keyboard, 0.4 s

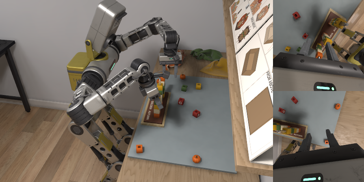R 69 752 940, 36 93 8, 21 1 -98, 47. L 145 778 1196, 1 100 -9, -100 0 -2, 47. Base. Camera 1027, -2 59 81, 100 4 0

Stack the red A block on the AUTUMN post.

L> d50 f50 s17 k5 q14 l1
